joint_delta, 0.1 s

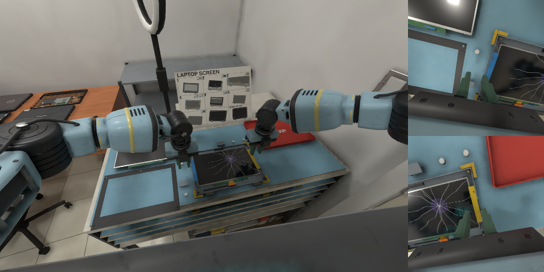R joints 105 43 -121 90 94 -64 40, 492 -294 71, 1 -1 -100, 8 -100 1, 25. L joints 93 11 -103 81 -94 76 -104, 464 18 72, 0 1 -100, 9 -100 -1, 25. Torso joints 511. Base. Head -8 45. Camera 102 -12 588, 70 -10 -71, -14 -99 0

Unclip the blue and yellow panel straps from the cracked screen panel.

R500500500501500500501500 L495447507442504504495500 B500500500 E499500
